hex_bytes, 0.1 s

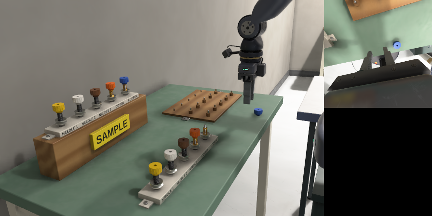R 260 330 947, 0 100 0, 46 0 89, 33. Base. Camera 410, -2 35 94, 100 5 0

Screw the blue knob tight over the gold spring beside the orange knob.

79B8C98548008025EEB28800800800
